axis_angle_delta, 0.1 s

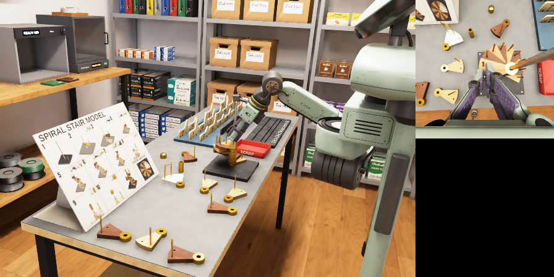R 629 -250 164, 50 4 -86, 8 -100 0, 3. Base. Camera 130 910 604, 44 -83 -34, -88 -48 4

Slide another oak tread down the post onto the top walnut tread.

position: 0.0 -0.1 0.2; rotation: 0.93 0.32 -0.16 0.1; gripper: 0.0
base: 0.0 0.0 0.0
